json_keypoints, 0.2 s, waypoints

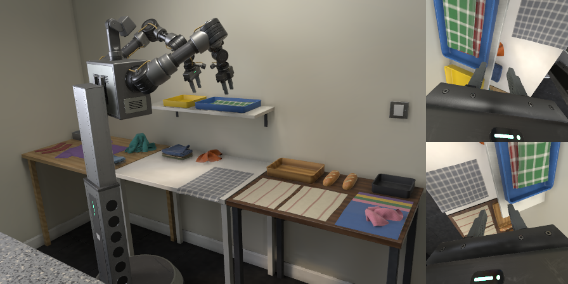R 585 -234 1307, 33 10 -94, 90 28 34, 46. L 517 -21 1307, 33 10 -94, -89 -29 -34, 46. Base. Camera -758 -1875 1645, 57 77 -29, 79 -61 -6
{"right": {"points": [545.4, -246.0, 1419.9, 555.0, -243.0, 1295.8, 614.3, -224.2, 1318.5]}, "left": {"points": [477.3, -33.0, 1419.3, 487.2, -30.7, 1295.3, 546.1, -11.8, 1317.8]}, "base": [0.0, 0.0, 0.000]}

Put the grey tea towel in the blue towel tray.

{"right": {"points": [501.8, -285.4, 1394.3, 495.6, -287.2, 1270.0, 557.0, -266.9, 1284.3]}, "left": {"points": [422.1, -58.1, 1393.2, 419.9, -68.8, 1269.2, 480.7, -48.4, 1283.9]}}
